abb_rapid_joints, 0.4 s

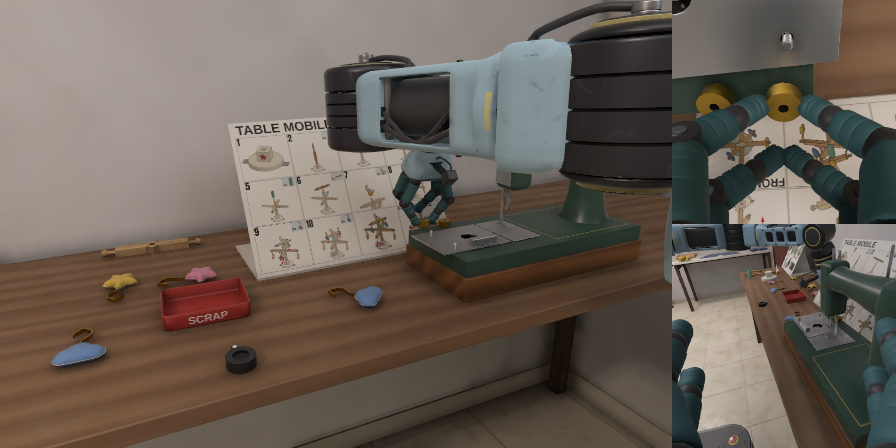R joints -7 44 39 102 -45 99 -147, 369 -337 265, 19 98 -7, 98 -20 -9, 112, tips 19 -66 131, 19 66 131, -19 66 131, -19 -66 131. L joints 86 21 -89 71 76 -79 -42, 610 89 100, 25 -1 -97, 5 100 0, 17, tips 19 16 131, 19 -17 131, -19 -6 127, -19 6 127. Torso joints 611. Camera -162 516 370, 90 -31 -31, -33 -94 -2
T_ROB_R: MoveAbsJ [-7.1,44.5,38.6,101.8,-44.8,99.3,-147.0], vmax, fine, tool0;
T_ROB_R: g_MoveTo 111.7;
T_ROB_R: Set_thumb [18.6,-65.8,131.2];
T_ROB_R: Set_index [18.6,65.7,131.2];
T_ROB_R: Set_middle [-18.6,65.7,131.2];
T_ROB_R: Set_ring [-18.6,-65.7,131.2];
T_ROB_L: MoveAbsJ [86.5,21.1,-89.1,71.2,76.0,-78.6,-41.7], vmax, fine, tool0;
T_ROB_L: g_MoveTo 17.0;
T_ROB_L: Set_thumb [18.8,16.2,130.7];
T_ROB_L: Set_index [18.6,-17.1,130.9];
T_ROB_L: Set_middle [-18.6,-5.8,127.1];
T_ROB_L: Set_ring [-18.6,6.2,127.1];
Set_torso [611.5];

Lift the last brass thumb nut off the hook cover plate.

T_ROB_L: MoveAbsJ [85.6,21.2,-89.4,71.6,75.2,-77.4,-42.2], vmax, fine, tool0;
T_ROB_L: g_MoveTo 26.7;
T_ROB_L: Set_thumb [18.8,22.2,131.0];
T_ROB_L: Set_index [18.6,-23.3,131.1];
T_ROB_L: Set_middle [-18.6,-11.6,127.5];
T_ROB_L: Set_ring [-18.6,11.9,127.5];
